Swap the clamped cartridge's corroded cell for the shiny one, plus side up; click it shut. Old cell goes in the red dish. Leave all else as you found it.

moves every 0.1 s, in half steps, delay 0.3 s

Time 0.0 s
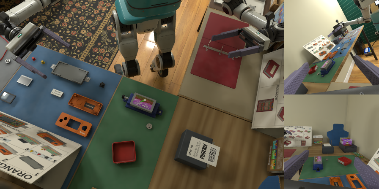C566 R436657348584507446445511417128e407672451 L593666377403507475480539590128e632686459

hold
R500500500478498516500 L495492497489500498500
R500500500442496539500 L486478492475502494500
R500500500422494552500 L476464488466502492500
R500500500416492555500 L469452485464502492500
R500500500417492557500 L466444481464502492500
R500500500417492557500 L464444480464502490500
R500500500416492555500 L473458486447504487500
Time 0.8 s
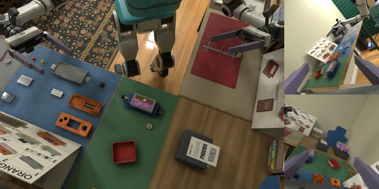C566 R436657348584507446456449426128e412679447 L588658374403507475484560579128e630686455

R500500500416494555500 L489480494422506481500
R500500500417494557500 L500496498407506478500
R500500500417492557500e515512479 L500502502403508478500
R500500500417492557500 L500500502403508476500
R500500500416492555500 L500500500403506476500
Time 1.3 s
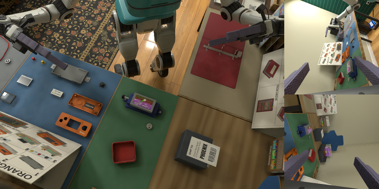C566 R436657348584507446503400492128e419685440 L583650371403507475500596529128e626685447

R500500500416494555500 L500500500401508477500e498500498
R500500500417494557500 L500502500401508477500
R502500500417494557500e506504489 L502500500403506476500
R500500500417492557500e498500500 L500500498403506476500e504498501
R500500500417492557500e502500498 L498500500400506475500
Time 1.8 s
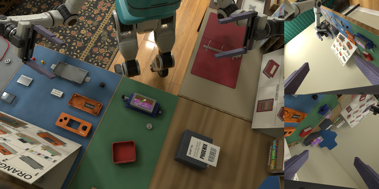C566 R436657348584507446547440565128e424689433 L583650371403506476520576439128e623686445

R500500500416494555500e498498502 L502500500401506477500e502498502
R500500500416494555500 L500500500403508476500e507498503
R500500500417494557500e496498503 L500500500403506476500
R505502495436490550500 L500500500403506476500e498502498
R510508490468488538500e478482492 L500500500403506476500e505498503
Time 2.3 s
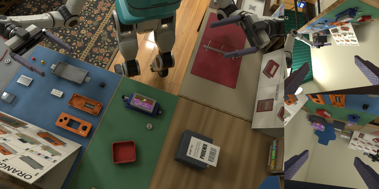C566 R436657348584507446549533580128e425689433 L583650371403507476524489403128e623686445

R516512485487488531500 L500500500401506477500
R517514483491488530500 L500500500401508477500e502498502
R515514483491488532500e472474489 L486508492425508475500
R515512483491488532500e463466498 L466518480459506473500e505488483
R515512483491488532500e465466498 L451522474479506471500
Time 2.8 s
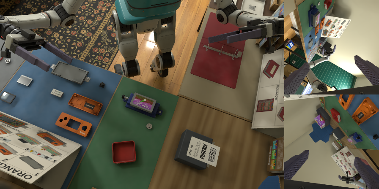C566 R439660345585520452520572566128e419684430 L583650371403507475506411454128e622686445

R513514483491490532500 L449524472485506470500
R513512483491490532500 L448526470485506470500
R515512483491488530500 L450526470485506470500
R513512483491488530500 L450524470485506470500
R513512483489488532500 L450524468483506471500
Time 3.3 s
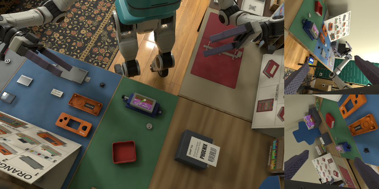C566 R443663340581542459489580559128e411676427 L571656364406528478477405480128e622682438

R513512483489488532500 L450524470483506471500
R511512482491488532500 L452526470485506470500
R511510482491488532500 L452524468485506470500
R511510482491488530500 L452524468483504471500
R511510482489488530500 L452522470483504471500
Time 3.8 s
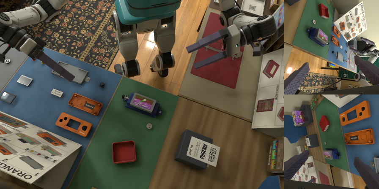C566 R447667336569562463457576549128e407667422 L557663355416550479449414496128e619677428

R511510482489488530500 L452522470485506470492
R511510482491490532500 L452522468485506470500
R511510480491488532500 L454522467483506471500
R511508480489488530500 L454522467483506471500
R511508480489488530500 L454522467483506471500
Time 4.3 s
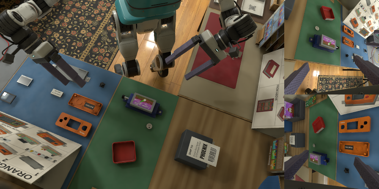C566 R451670331552578464431563535128e403657417 L543670346433569474426433512128e613669418

R511508480489488530500e487444486 L454520467483506471500
R511508480489488530500e493446481 L454520467483506471500
R509508482491488530500e504472475 L454520467483506472500
R509508480491488530500e515498467 L453520465483506472500
R510508478491488530500 L453518465483506471500
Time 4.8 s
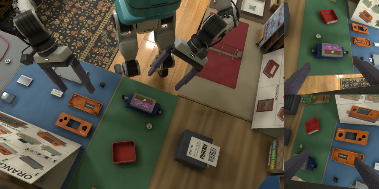C566 R454672325531587461411541520128e400643412 L530676337453582466412460526120e602661409

R510506478489488530500 L452518468483506471500
R511504480491488530500 L456524469485506472500
R509504482491488528500 L461530472486504476500
R507504484492490524500 L472536480489504484500e471490497
R506504489495494517500 L486542492e494502501
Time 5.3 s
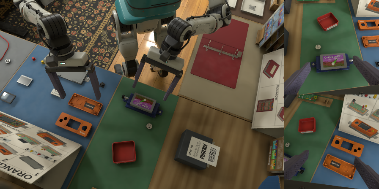C566 R456674319510589456401514507128e406646402 L517682327475586456407491535120e587652403

R505502493498496511500 L498532498e505508503
R502500498499498504500 L502514502
R500500500 L500504502
hold
hold
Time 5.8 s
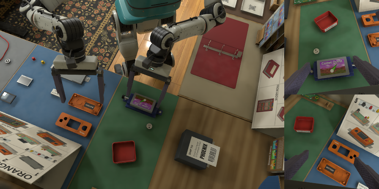C566 R458675317499588452400499500128e410648397 L514690325481586452407500537120e584651403

L500510500
L500524500
L502532500
L502530500
L502524500
L500518500
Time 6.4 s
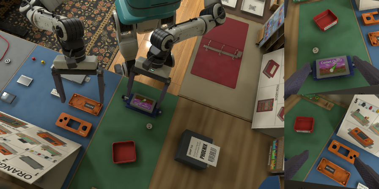C566 R458675317500588452400500500128e410648397 L514694325481586452407500537120e584653403

L500512500
hold
L500500500
L500500500500500500460
L500500500500500500460
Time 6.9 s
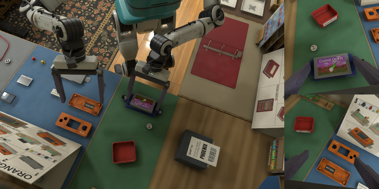C566 R458675317500588452400500500128e410648397 L514699325481586452407500537120e584655404

L500500500500500500460
hold
L500500500500500500460
L500500500500500500490
L500500500500500500490
L500500500500500500490
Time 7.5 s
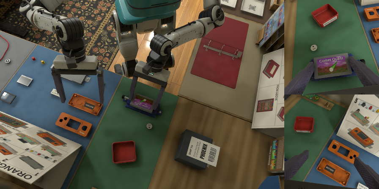C566 R458675317500588452400500500128e410648397 L514699325481586452407500537099e584655404

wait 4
L500492500
R504500501500500500460 L500484500
R520504509500498500460 L500468500
R539510516500496500460 L502462502
R558518520500494500500 L521458502500496500500
R572520526500492500500 L545456504500494500500
R580522531500490500460 L572462508500494500500
R585524532502488500460 L591474511502492500500
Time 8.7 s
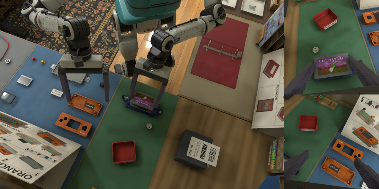C566 R466677320501588452400500498111e412650395 L516691325481586452407500536099e586652403

R589524531502488500462 L599480511502490500500
R587524534502490500500 L599482511502488498500
R587524534500490500500 L599482511500488498500
R587524532500490500500 L602480513500490500500
R580522529502490500500e546514474 L602480513502490500500
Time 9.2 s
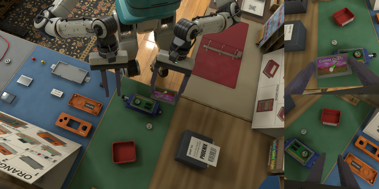C566 R489684329506588453401500488033e424658388 L540683328485586450404500528099e604652406

R570518527502492500500e537504477 L595482510502490500500
R554514521500494498500 L579484509500492500500e543502523
R539510516500494498500 L560488508500494500500
R522508508 L533494504
R507502503 L510498500502498498500
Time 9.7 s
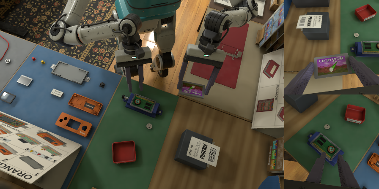C566 R509689337509588453402500480033e436662382 L566677332490585449402500519099e621653413

hold
hold
R495508483500508500500
R490516463500516500500
R488520453500520500500
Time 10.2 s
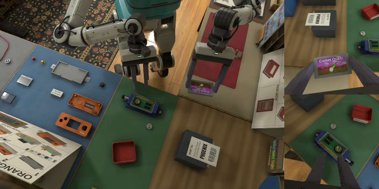C566 R512690338510588454402500478033e438662381 L571676332491586449401500517099e623652414

R486522454500522500500
R487522462500518500500
R493520473500512500500
R497520484
R499518496498502500500
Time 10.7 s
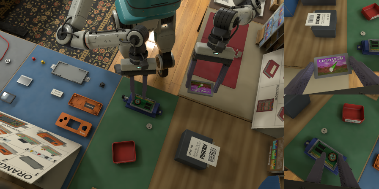C566 R509695327502588453400500496033e441663381 L571676332491586449401500517099e623652414

R498512500
hold
hold
R500500500500500500467
hold
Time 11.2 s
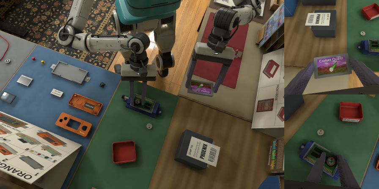C566 R509699325501588452400500499033e441664381 L570676332491586449401500517099e623652414

hold
hold
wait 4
R500482500
R499466496
R494458479500498500500
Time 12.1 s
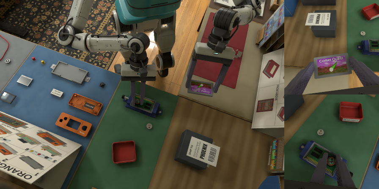C566 R509699325501588452400500499022e441664381 L571676332491586449401500517099e623652414

R489458457
R482470432500494500500
R479486412500492500500
R475494403498492498500
R477498401496492499500
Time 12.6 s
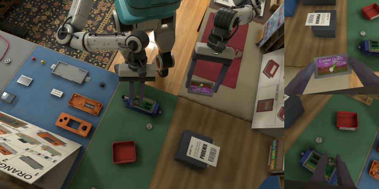C566 R506690316501588453400500496022e443659377 L571676332491586449401500517099e623652414

R475502401496492499500
R475508405496492501500
R478512410496492501500
R480516418496494501500
R485516436496494499500
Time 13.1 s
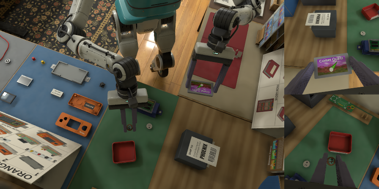C566 R500690289505588453401500489022e447652373 L571676332491586449401500517099e623652414

R490512455
R494506477498498500500
hold
hold
hold
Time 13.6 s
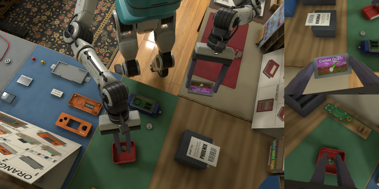C566 R496693274508587452401500484022e454649370 L570676332491586449401500517099e623652414

R500524498
R500548498
R500552500
R498544500
R498534500
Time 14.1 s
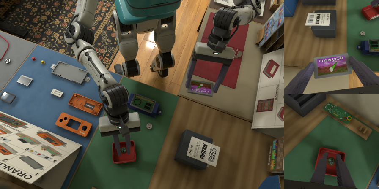C566 R496698273508587452401500484022e454651371 L571676332491586449401500517099e623652414

R500526500500500500512
R500512500
hold
hold
hold
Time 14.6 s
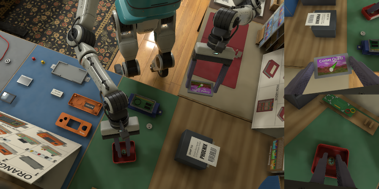C566 R496707273508587452401500484022e455654372 L571676332491586449401500517099e623652414

hold
R500482500
R500462502
R510446508
R522442521500502500500
R542460543502504500500
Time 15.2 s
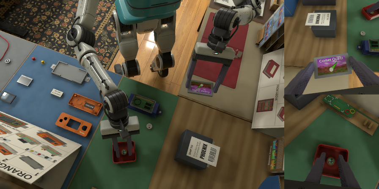C566 R496703274508587452401500484034e454653371 L571676332491586449401500517099e623652414

R562482564502506500500
R572498573502508502500
R572504575502508502500
R569508569502506500500
R559516561504506499500
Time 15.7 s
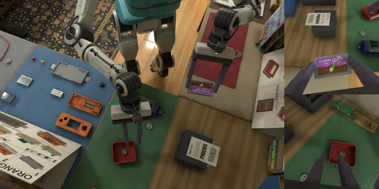C566 R509694287505587452401500489034e454653372 L570676332491586449401500517099e623652414

R537528538
R515538516
R505528503
hold
hold
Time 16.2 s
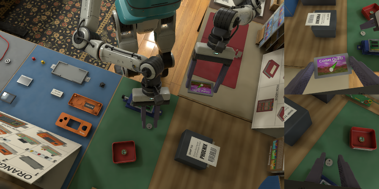C566 R521699300503588453400500493034e459659373 L571676332491586449401500517099e623652414

hold
R500512500
R502526500
R502530502
R500524502
R500518500
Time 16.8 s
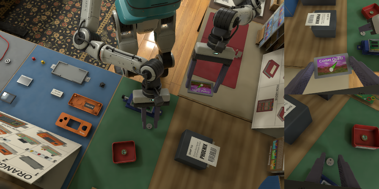C566 R521702300503588453400500493034e459660374 L570676332491586449401500517099e623652414

R500514498
R500508500
hold
R500500500500500500466
hold
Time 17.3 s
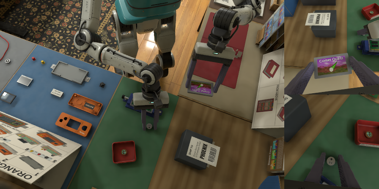C566 R522708300503588453400500493034e459662375 L571676332491586449401500517099e623652414

hold
hold
hold
hold
hold
hold
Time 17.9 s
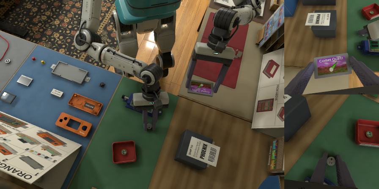C566 R522708300504588453400500493022e459662375 L571676332491586449401500517099e623652414

R500482500
R500464500
R498444502e503486491
R496432511
R488442537500502500500
R475460565500504500500
R466482585500504502500
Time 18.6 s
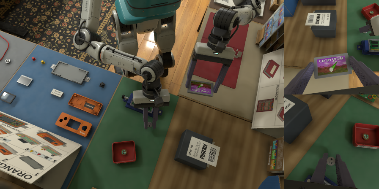C566 R522698301504588453400500493022e459659373 L571677332491586449401500517099e623653414

R463498594502504502500
R467506589502506502500
R469508580
R475510565502504500500e467506518
R482510548e469492509
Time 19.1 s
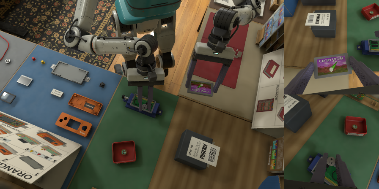C566 R514691321502588452400500496022e446662378 L570676332491586449402500517099e623653414

R490506526
hold
R500502500
hold
R500502498
